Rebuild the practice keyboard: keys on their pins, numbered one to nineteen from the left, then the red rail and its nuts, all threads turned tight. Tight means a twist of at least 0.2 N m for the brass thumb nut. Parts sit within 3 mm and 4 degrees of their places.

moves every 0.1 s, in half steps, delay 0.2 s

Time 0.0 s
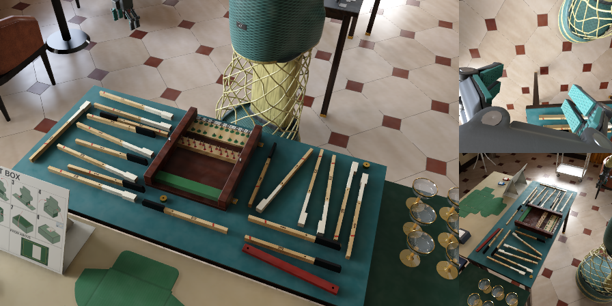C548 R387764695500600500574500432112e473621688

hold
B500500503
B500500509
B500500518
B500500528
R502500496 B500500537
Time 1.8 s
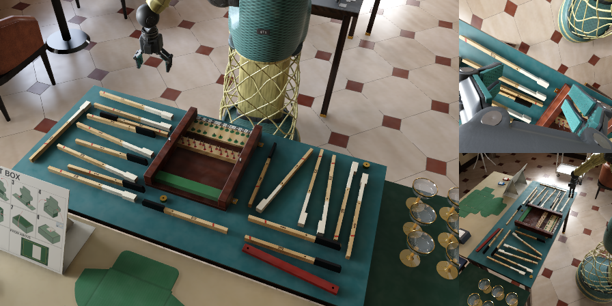C548 R433765606500600501599500484112e506622650

B500500574
B500500570
B500500563
B500500557
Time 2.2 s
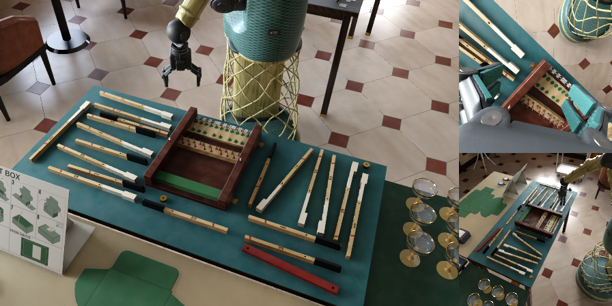C548 R464765581500600501600500508112e525622640

B500500550
R498498502 B500500542
B500500533
R498500502 B500500524
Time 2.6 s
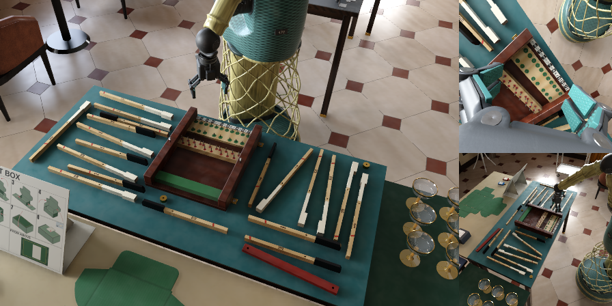C548 R491764567499600500597500525112e544622636

B500500515
R498500502 B501500507
B506500501
B516500499
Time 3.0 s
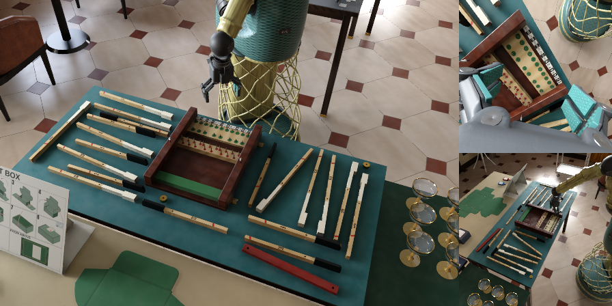C548 R499764564500600500595500530112e548621635

B527500499
B537500500
B546500500
B555500500
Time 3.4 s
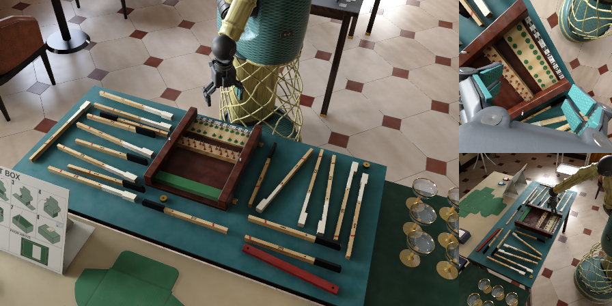C548 R502764554500600500595500530112e551621625

B560500500
B565500500
B566500501
B566500501
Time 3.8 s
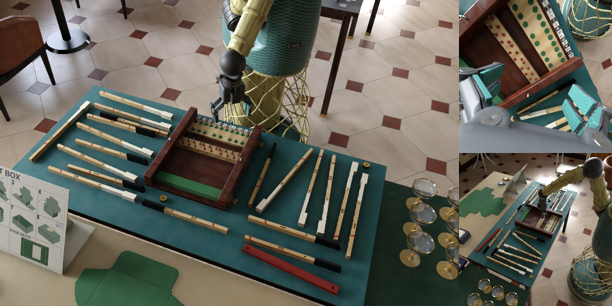C548 R510765529500600500595500530112e559621600

B564500500
B558500500
B551500501
B544500501
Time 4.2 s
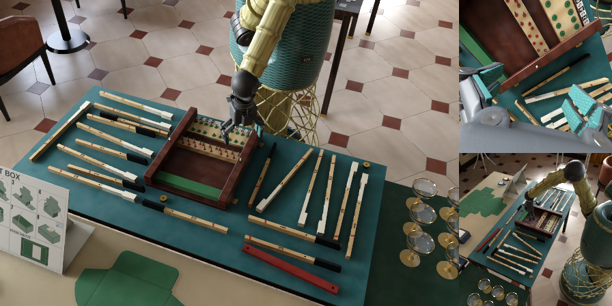C548 R518765506500600501595500530112e566621580

B534500500
B523500500
B512500500
B503500496
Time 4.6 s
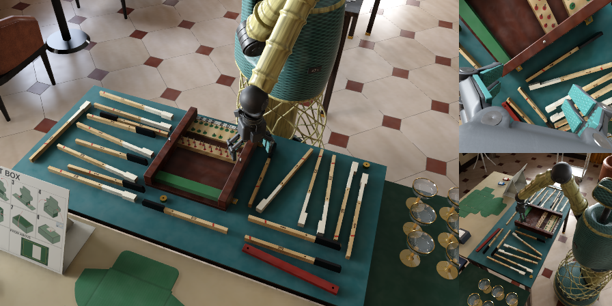C548 R524765489500600501595500531112e572621562

B500500486
B499500473
R496500500 B499500460
R496500502 B499500448
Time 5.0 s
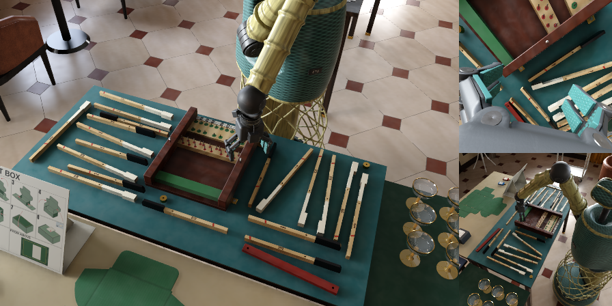C548 R518764490499600500596500527112e569621560

B500500440
B500500433
R500500500 B500500427
B500500424
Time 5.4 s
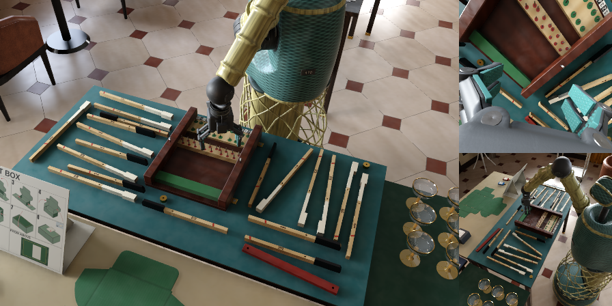C548 R490764504500600500600500509112e553621563

B499500424
B499500425
B500500431
B500500437
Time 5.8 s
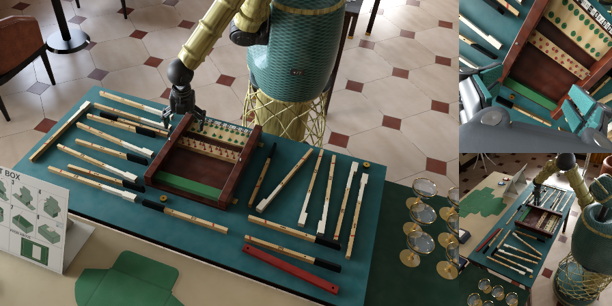C548 R462765526500600500599500489112e538621569

B500500446
B500500456
B500500469
R502500496 B500500481
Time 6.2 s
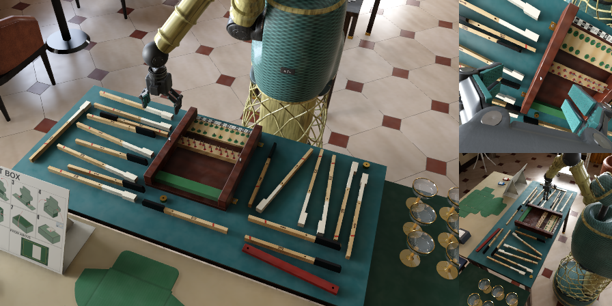C548 R441764551500600500595500470112e521621581

hold
R504498496
hold
hold
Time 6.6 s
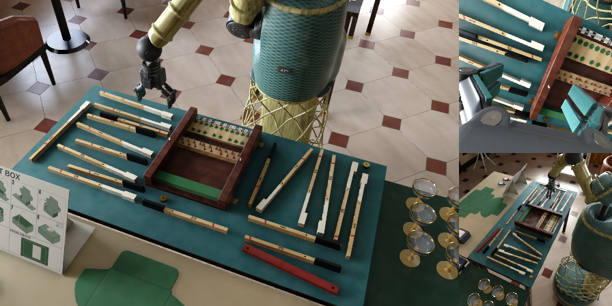C548 R437765555500600500594500467112e519621583

hold
R489500509500512500460
R474500522500528500460
R459500535500544500460
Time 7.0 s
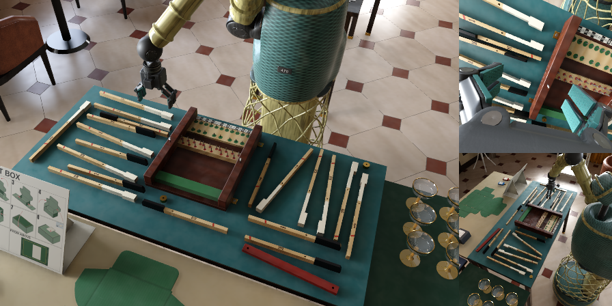C548 R438764555500600500594500466112e520621583

R449500545500558500460e482518473
R436500554500570500460e476526464
R430498559500578500470e469530462
R428502563500580500500e461532461
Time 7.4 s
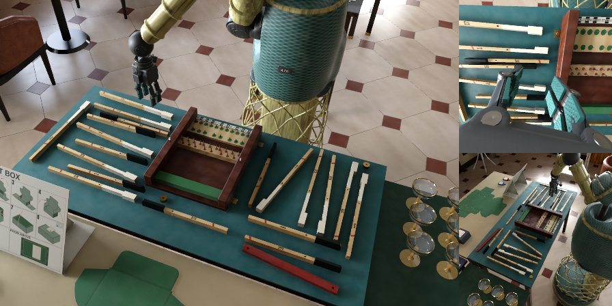C548 R426764565500600500570500429037e515625577

R425506565500582500500e453536461
R426516563500582500500e441542460
R428528561502580500500e432546461
R436548556502570502500e426550465
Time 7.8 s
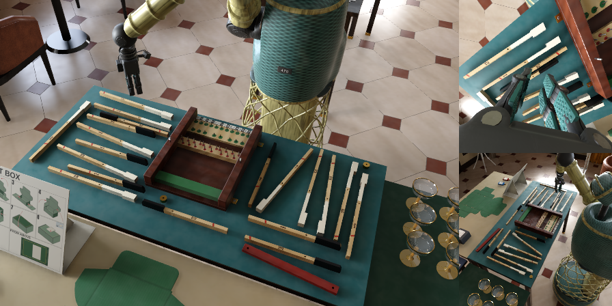C548 R409766579501600499515499401026e504633569

R445564548500560502500e422552469
R459576535500546500500
R472582524500530500500
R483584515502518502500e439542488
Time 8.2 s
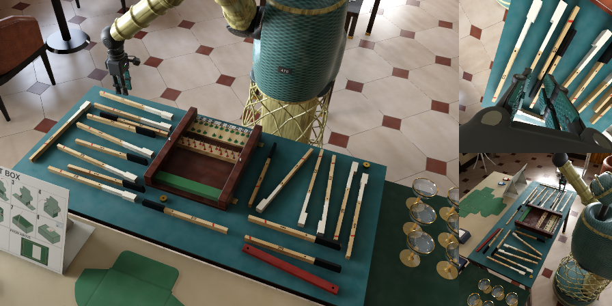C548 R398776589500600500473500404026e491641564

R491582507500510502500e447542488
R498572502500504502500
R500558502500502502500
R502532500
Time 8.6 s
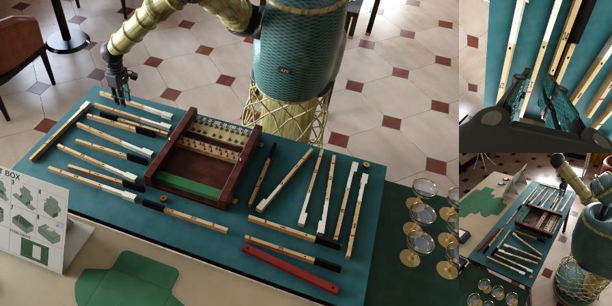C548 R394796592500600500460500408026e474653560

hold
R502498496
hold
R500502500
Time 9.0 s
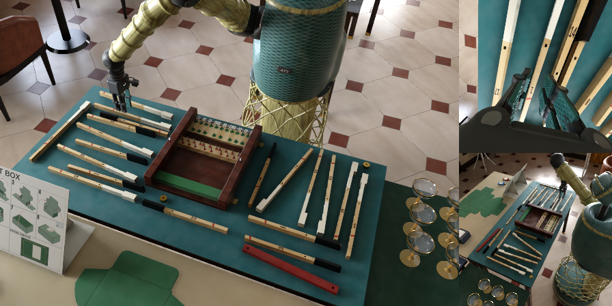C548 R394801592500600500460500408026e471654560

R492518505
R483534509
R485542507
R492538503e474524496
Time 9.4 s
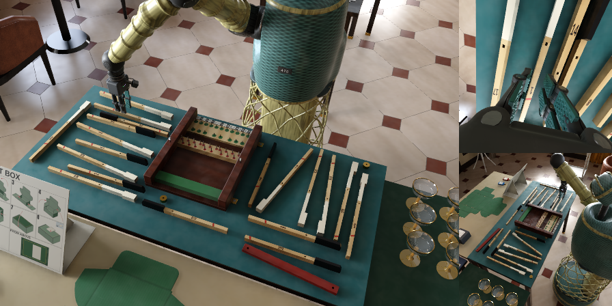C548 R393804592500600500460500408026e467656561

R498520500500500500500e488516493
Re496506498
hold
R502498502500500500474
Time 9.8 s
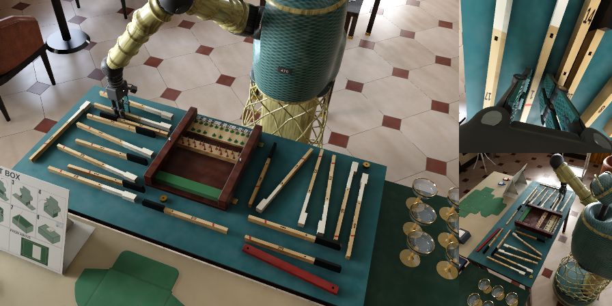C548 R392810593500600500460500408026e463660560

hold
hold
hold
hold
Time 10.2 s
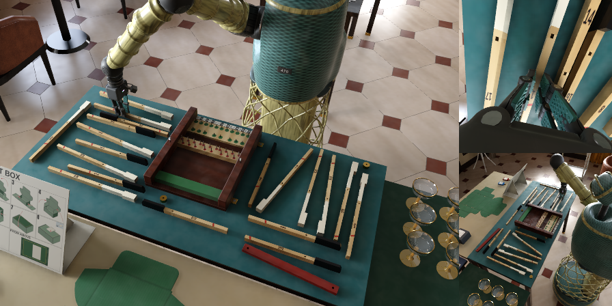C548 R392809593500600500460500408012e464660560

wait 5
R502474500
R506446496500498500500
R519422487500494500500
R536412478500488500500e580452495
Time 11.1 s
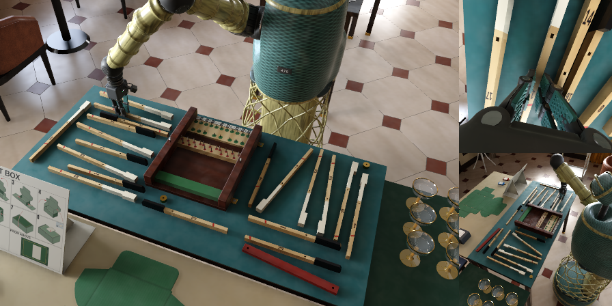C548 R392806593500600500460500408012e467656561

R559420460500478500500e599452493
R576438445500470500500e607454493
R589458436500466500500e607462495
R593474430500464500500e600468499
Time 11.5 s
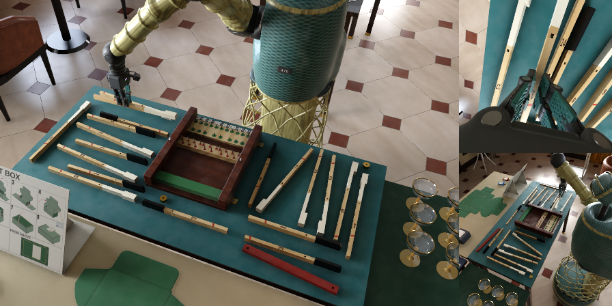C548 R399791588500600499469499405012e481648561

R595486428498462500500e594474500
R597492426498462500500
R597498426498462500500e577472515
R597500426498462500500e552458538
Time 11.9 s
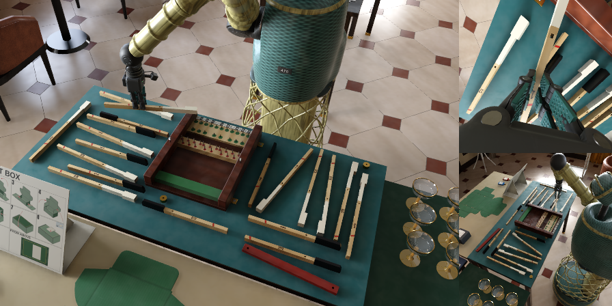C548 R419784573499600499496499400012e504641560

R597500430500462498500e532450552
R595498430500462498500e525454552
R597498426498462500500e527464542
R597500426498462500500e521470538
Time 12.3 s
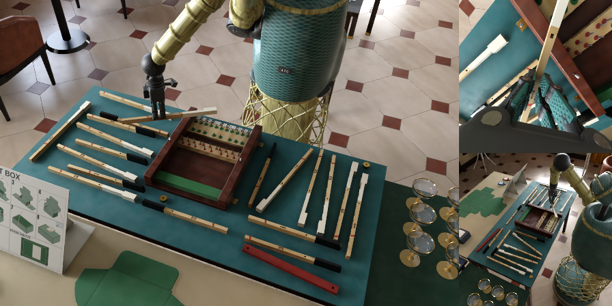C548 R442784556499600499528499404012e520631569

R597500428498464500500e524480528
R595500428498462500500e520482525
R595500428498462500500e513486521
R595500428498462500500e507488517
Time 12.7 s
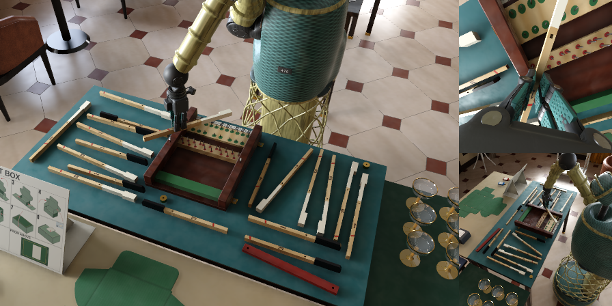C548 R463784540498600498554499416012e527626575

R593500428498464500500e501490512
R597500426500462500500e502496506
R595500428500462500500e498500502
R593502430498464500500e494502496
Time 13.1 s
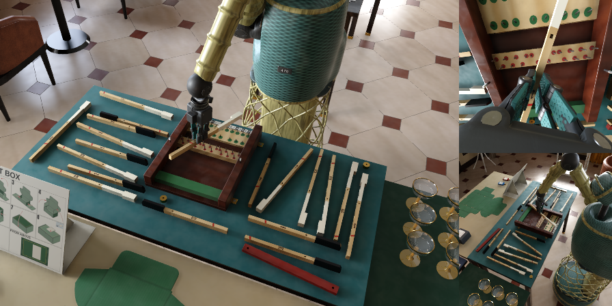C548 R484784525497600496575499434012e530625577

R587506434498466500500e489508489
R576514441500470500500e485514481
R553526458500480500500e476518474
R528534478498488500500
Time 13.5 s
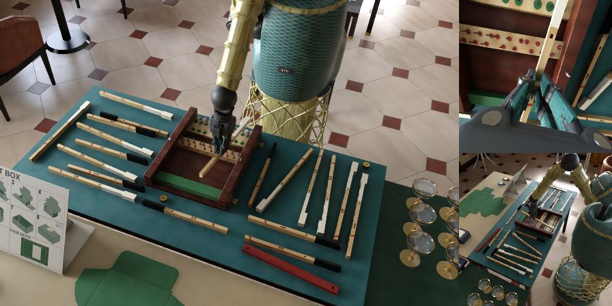C548 R504785510497600495590500456012e530627575

R511524493
R502508498
hold
hold
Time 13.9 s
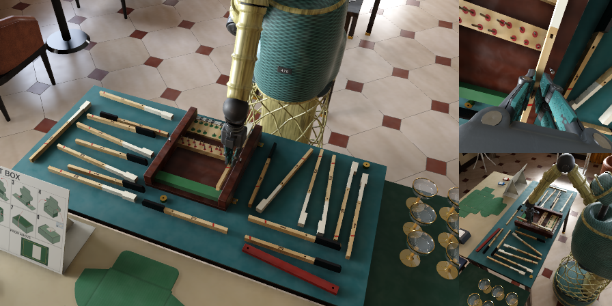C548 R510790506498600495593500464012e528630571

hold
hold
R498500502
hold
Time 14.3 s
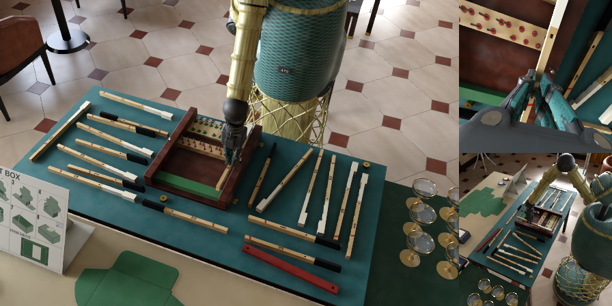C548 R510790506498600494593500464012e528630571

R498500500
hold
hold
hold
R504506502
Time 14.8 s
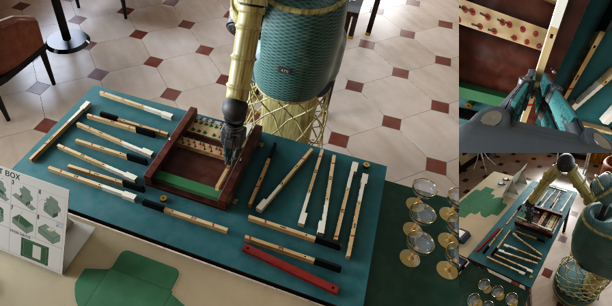C548 R509790506498600494593500464012e527630571

R506510502
hold
R502500500
hold
hold
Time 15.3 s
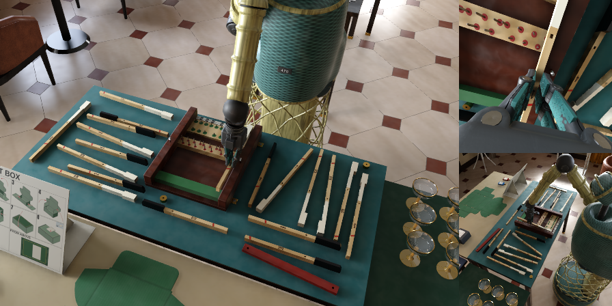C548 R510791506498600495593500464012e528630570

R500506500
R500510500500500498500
R500512500
R500512500
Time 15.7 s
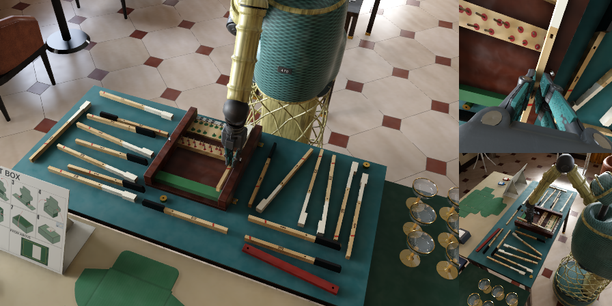C548 R510792506498600495593500464012e527631569

R500508500
hold
hold
R502508500
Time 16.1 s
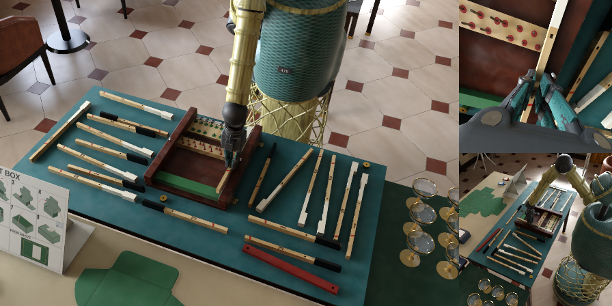C548 R510794506499600495593499464012e526632568

R502514500500500500510
R500512500500500500507
hold
hold
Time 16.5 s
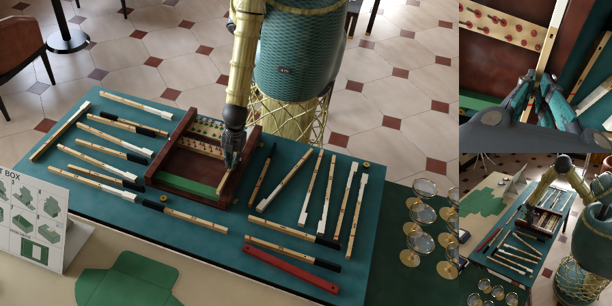C548 R510796506499600495593499464018e526633566

R502496500
R502476500
R502454502
R502444502
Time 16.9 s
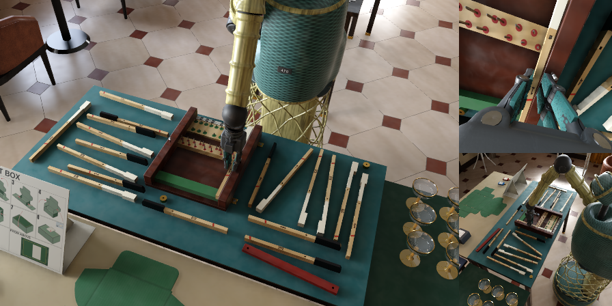C548 R510795506499600495593499464019e526632568

R500448500
R498470500
R498490500
hold
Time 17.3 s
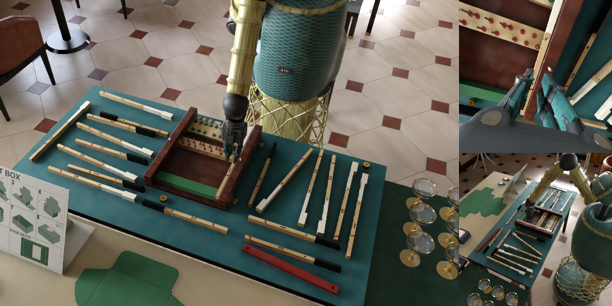C548 R510784506499600494593499464019e528627575

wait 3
R502500500
hold
R504500498
hold
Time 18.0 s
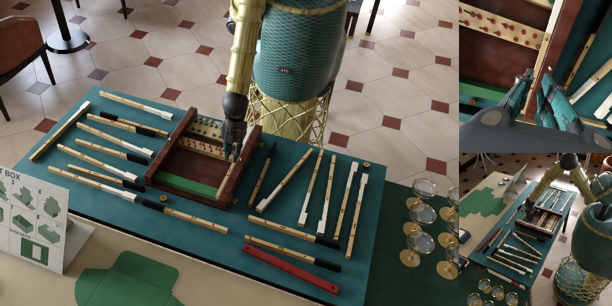C548 R510784506499600495593499464019e528627575

hold
hold
hold
R500500502e482498503
Re466498504
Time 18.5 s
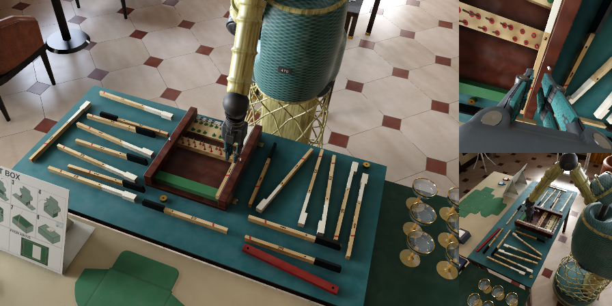C548 R510784506499600495593499464019e528627575

Re470498502
hold
hold
hold
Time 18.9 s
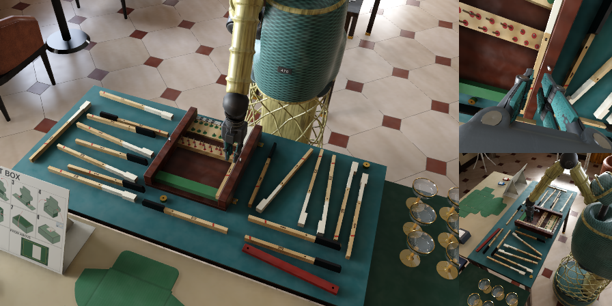C548 R510784506499600494593499464019e523626575

hold
R498500500
B500500498
B500500488
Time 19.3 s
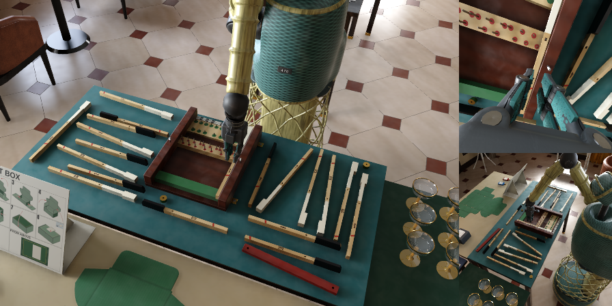C548 R510784506499600494593499464019e523626575

B500500471
R498498502500502500500 B500500456
R496498504 B500500447
B500500447
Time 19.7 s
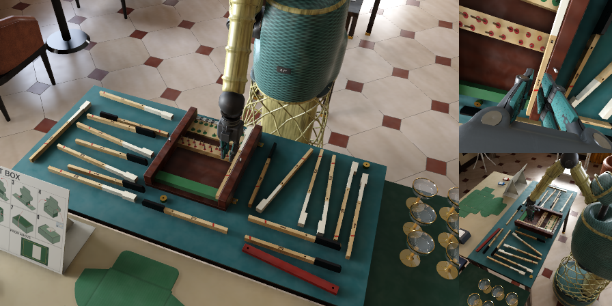C548 R504785509498600495592499460019e520626578

B500500458
R502500498 B500500475
hold
R504500496
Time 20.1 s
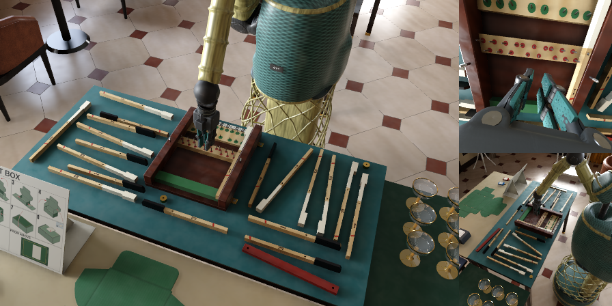C548 R483784523498600495584499445019e509626588

hold
hold
hold
R480500497500508500507
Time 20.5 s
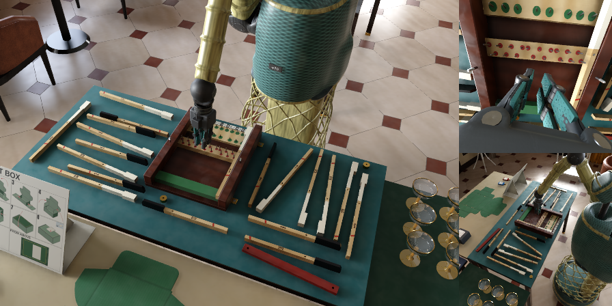C548 R482784523497600495583499445019e509626588

R459500491500518498500
R435500486500526498500
R415498480500534498500
R401498479500542498500
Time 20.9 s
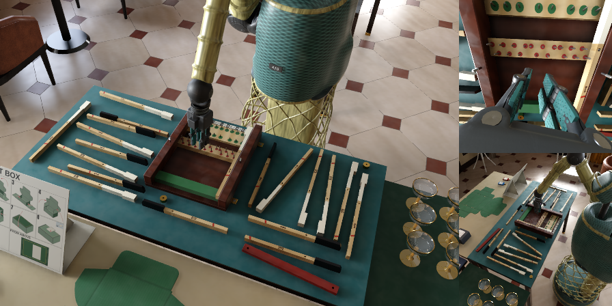C548 R476784522498600495578499438026e505628587

R393498477500546498500
R389500476500546498500
R385498476500546500500
R387498476500546500500
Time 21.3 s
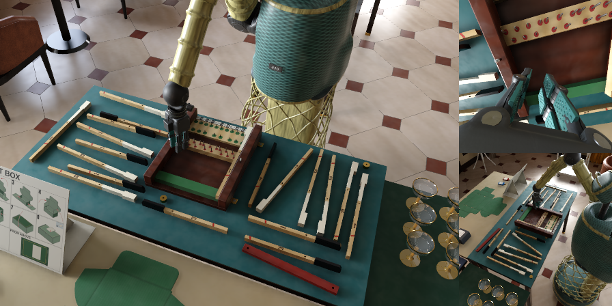C548 R454784517499600497555498416026e496634582

R387498476500546500500
R387500476500546500500
R391502477500546500500
R395506477500544500500
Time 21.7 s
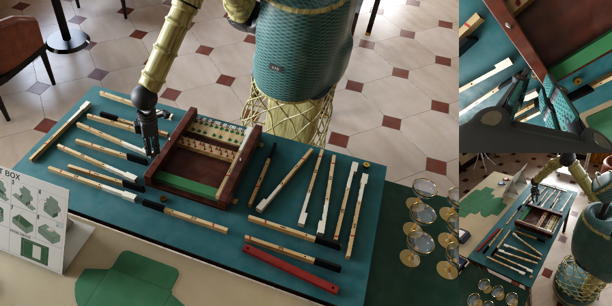C548 R429784512499600498522498403026e487643575

R397510477500542500500
R401516479500540500500
R409524480500538500500
R421538483500534500500
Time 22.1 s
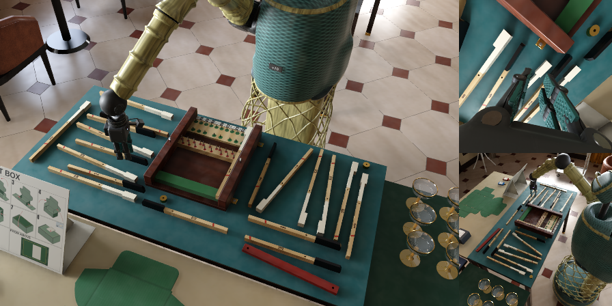C548 R406786507500600499489499401026e477655568

R433550485500528502500
R459554491500518502500
R482548495
R496528498500502502500
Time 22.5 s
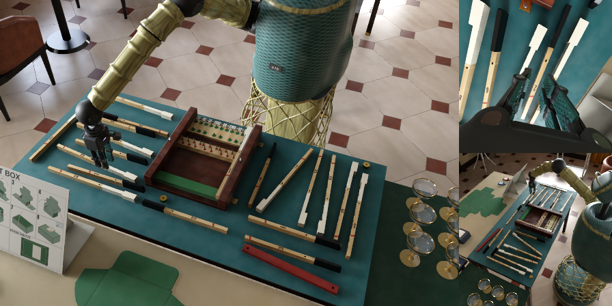C548 R389795503500600500466500406026e468670563

hold
hold
R502500502
hold
